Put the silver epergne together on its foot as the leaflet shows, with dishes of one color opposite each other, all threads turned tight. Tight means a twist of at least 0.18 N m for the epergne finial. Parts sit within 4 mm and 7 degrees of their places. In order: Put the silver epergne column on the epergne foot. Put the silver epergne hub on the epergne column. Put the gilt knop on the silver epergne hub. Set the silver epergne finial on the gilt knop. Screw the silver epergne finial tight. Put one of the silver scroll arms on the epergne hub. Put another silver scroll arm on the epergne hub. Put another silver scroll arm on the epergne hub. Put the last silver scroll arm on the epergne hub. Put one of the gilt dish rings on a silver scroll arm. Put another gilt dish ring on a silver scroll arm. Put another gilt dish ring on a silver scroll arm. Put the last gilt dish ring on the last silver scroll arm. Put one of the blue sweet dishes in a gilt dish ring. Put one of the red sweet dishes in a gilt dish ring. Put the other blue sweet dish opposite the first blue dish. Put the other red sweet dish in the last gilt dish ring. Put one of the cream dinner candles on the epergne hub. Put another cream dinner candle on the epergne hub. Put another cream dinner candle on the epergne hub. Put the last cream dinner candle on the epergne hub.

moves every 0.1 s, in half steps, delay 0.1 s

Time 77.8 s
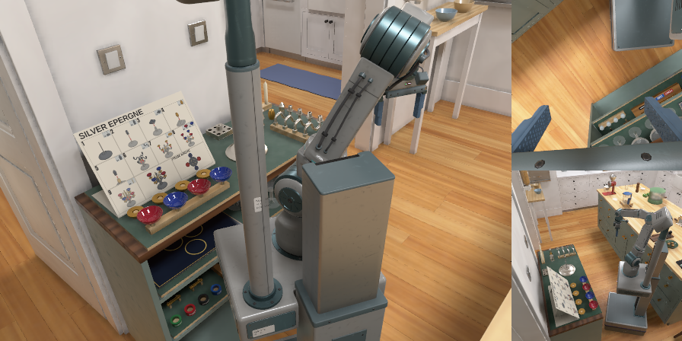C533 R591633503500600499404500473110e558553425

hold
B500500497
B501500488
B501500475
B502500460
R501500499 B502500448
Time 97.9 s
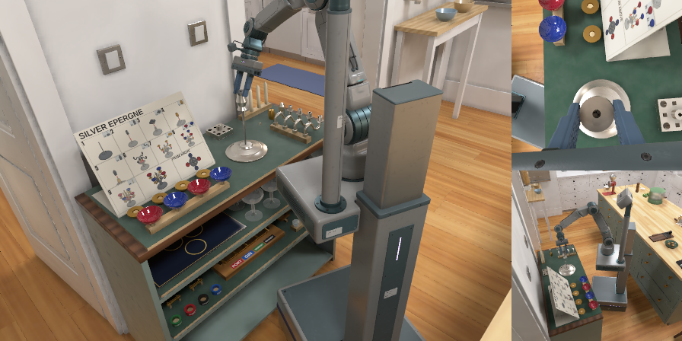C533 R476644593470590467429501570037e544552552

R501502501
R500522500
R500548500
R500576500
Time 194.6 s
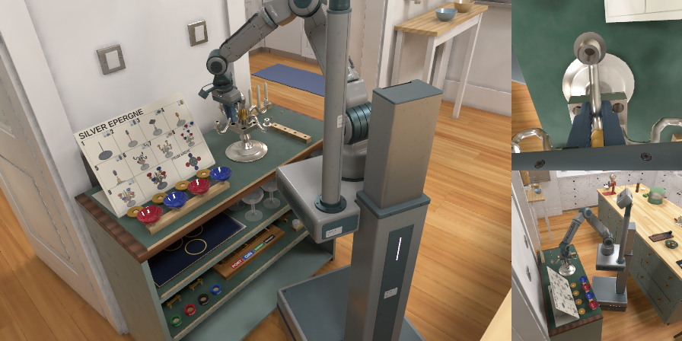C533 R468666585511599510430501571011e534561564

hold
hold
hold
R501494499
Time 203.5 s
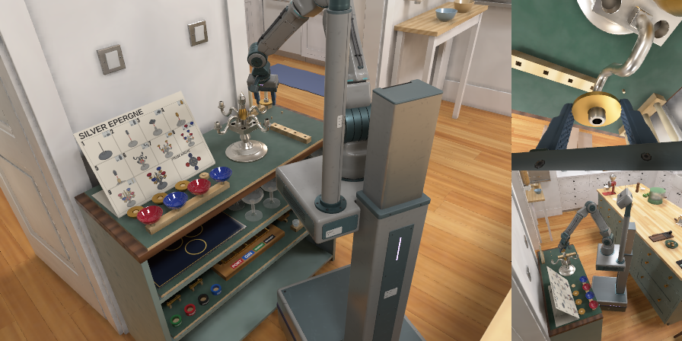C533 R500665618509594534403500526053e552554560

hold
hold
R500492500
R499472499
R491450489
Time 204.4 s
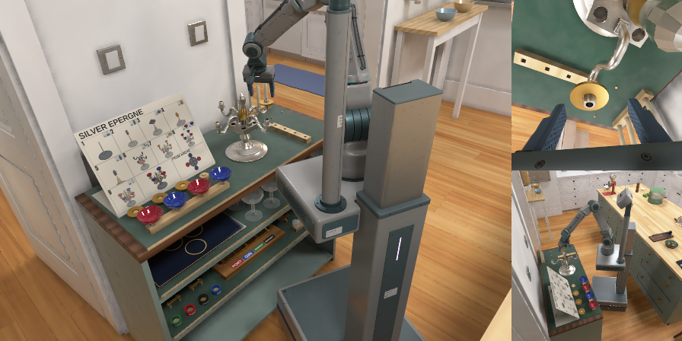C533 R495653612508593535403500523072e553550552

R428454425500488500500
R426458423500488500500e485498486
R424466421500488500500
R425474419500488500500
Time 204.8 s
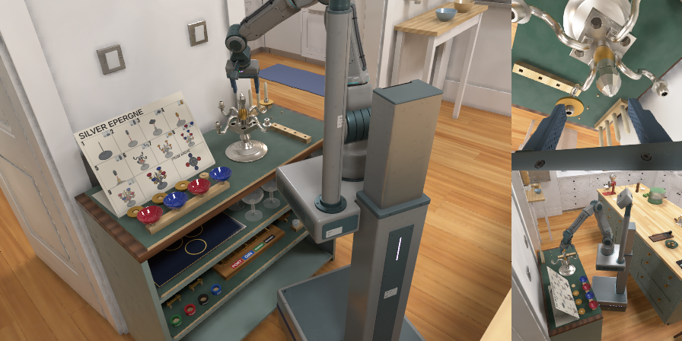C533 R480643597505593536401500515072e550549545

R423484418500488500500
R421492418500488500500
R421498418500488500500
R423508418500488500500
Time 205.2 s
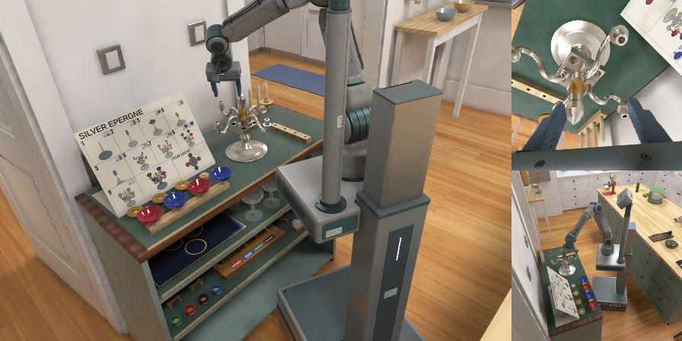C533 R464639581502593536400500506072e543550546

R425520419500488500500e438526519
R428534422500488500500e431532521
R431552427500486500500e427538517
R440568436500486500500e425540510
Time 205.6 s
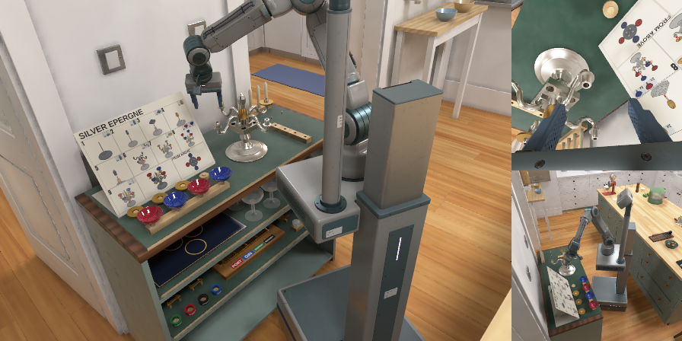C533 R449642565500593537400500498072e530555549

R447582445501488501500e427544508
R453590451501488501500e428546507
R457596455500488500500e428550504
R459596456500488500500e429554500
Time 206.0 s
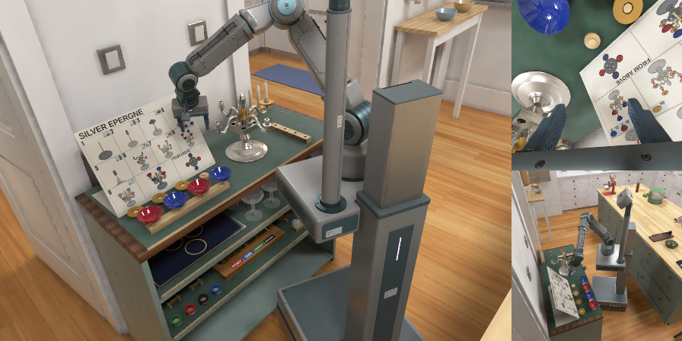C533 R437658553497593538401501489072e515564551

R460598458500488500500e430558495
R459596456501488501500e433560492
R459594456501488501500
R463588460500488500500
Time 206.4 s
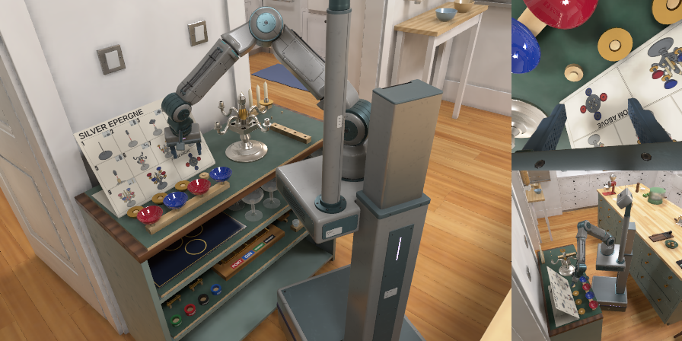C533 R429678544494593537402501481072e500576551

R472570468499490501500
R481546479499494501500
R493520490
hold
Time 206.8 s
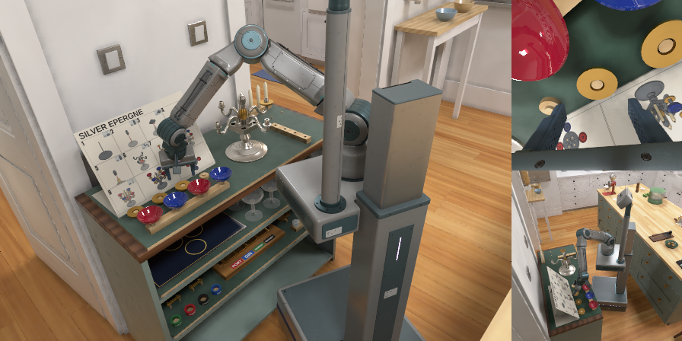C533 R422693537491593537403501474072e491586548

hold
hold
hold
R500518500
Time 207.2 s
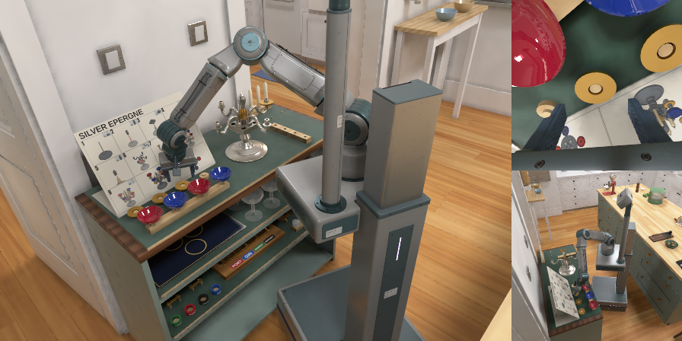C533 R422693537491593537403501474072e490587547

R500538500
R500550500
R500544500e483528503
R501528501
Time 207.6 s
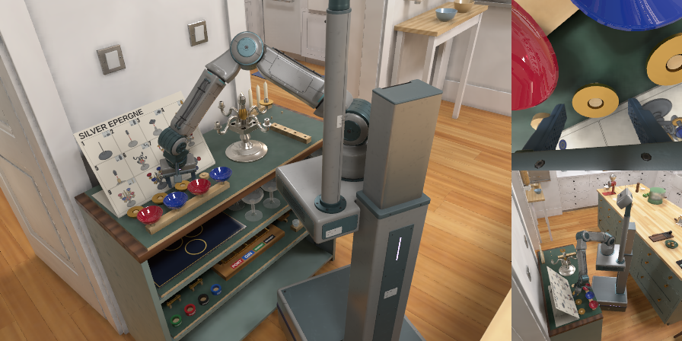C533 R422701537491593537403501474072e488590547

hold
hold
R501500499500500500460
R500500500500500500460
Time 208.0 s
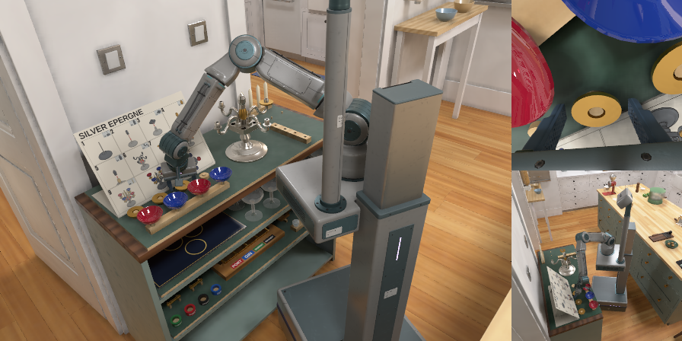C533 R422703537491593537403501474072e487593548

R500500500500500500460
R500498500500500500490
R500500500500500500490
R500500500500500500490
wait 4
R501478501
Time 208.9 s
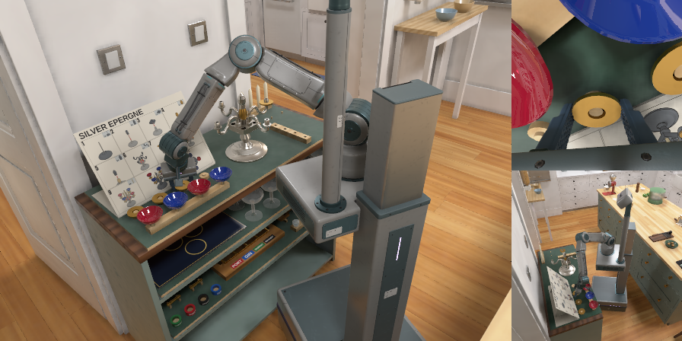C533 R422703537491593537403501474053e487593548

R503454506
R511426524500506500500
R519414545500510500500
R523408560500514500500e555446526
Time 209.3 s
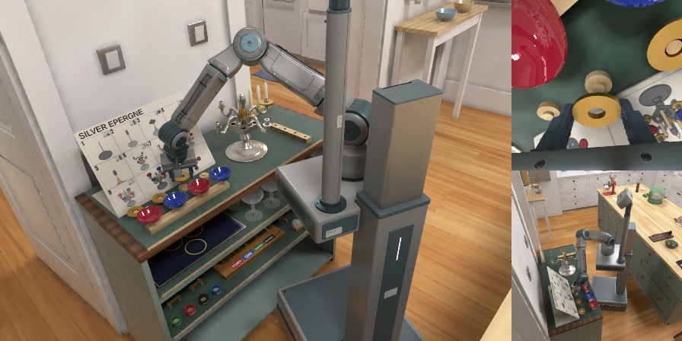C533 R423693540492593537403501476053e490587548

R526408566501516499500e556450528
R528410570500518497500
R528410570500516497500
R529414571499516499500
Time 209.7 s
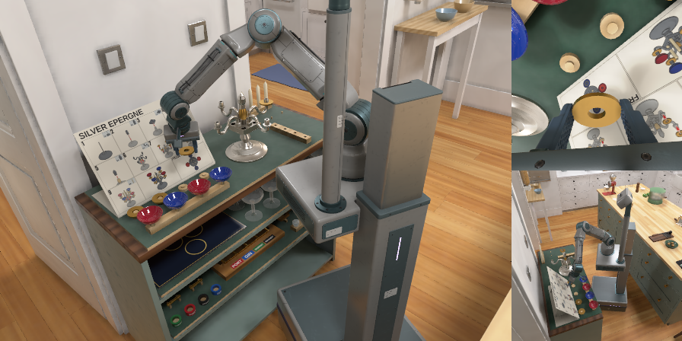C533 R429675554497593537401501487053e502576553

R531418575500516500500
R534430584501518499500
R536442591501518499500e545480522
R537458598499518499500
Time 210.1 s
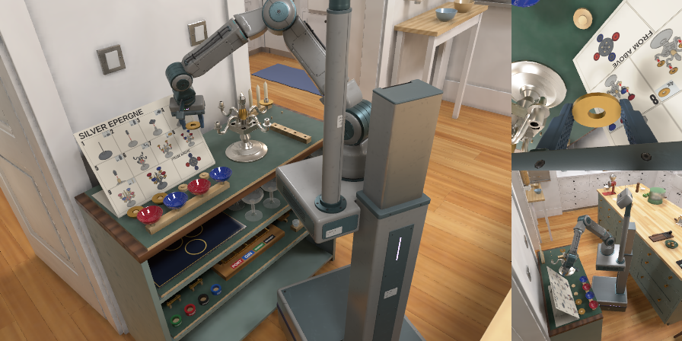C533 R435659569501593538400502499053e513568556

R541470603499518499500
R543484606500518500500
R542494607501516499500
R542500607501518499500
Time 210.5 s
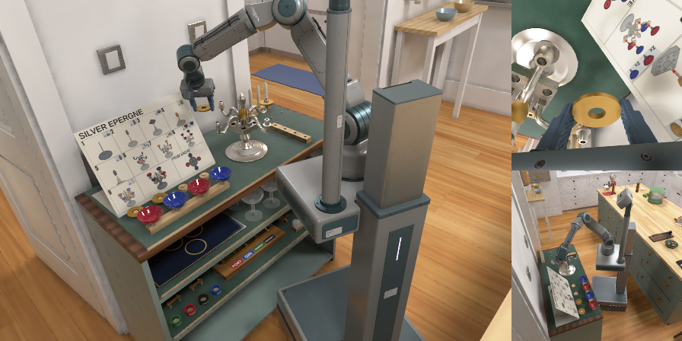C533 R444653590506593536401502511053e521566562

R541500606499518499500e521514539
R541500603500516500500e520516540
R539504596500512500500
R526520566500508500500
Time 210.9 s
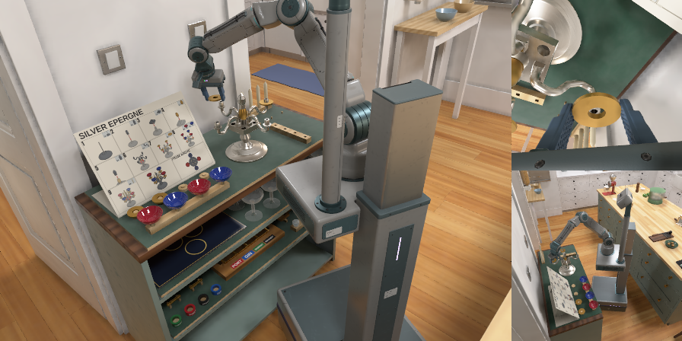C533 R453654612511593535403503523053e525569569

R512534531500504500500
R503526508
R500510500
hold
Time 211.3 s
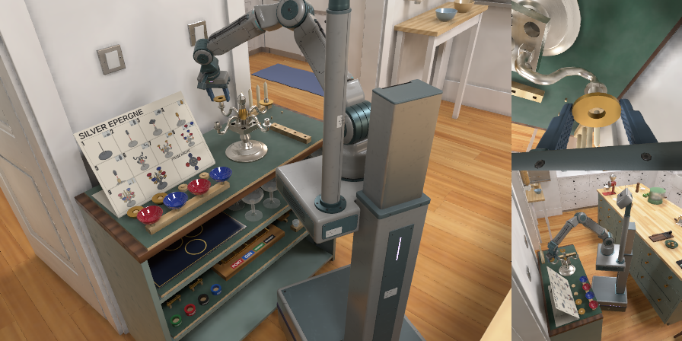C533 R455658618512593535403503526053e526571573

hold
hold
R501504499
R501508499
R500510500503500500500
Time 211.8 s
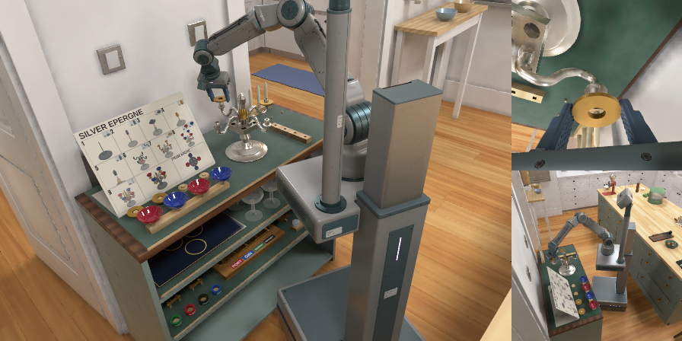C533 R455659618512593535403503526053e526571573

R500510500
R500512500
R501512501
R501512501
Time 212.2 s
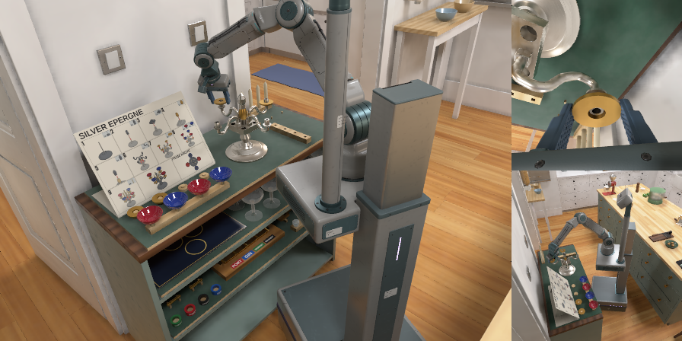C533 R455661618512593536403503526053e525572573

R501512499
R501512499
R500512500
R500510500
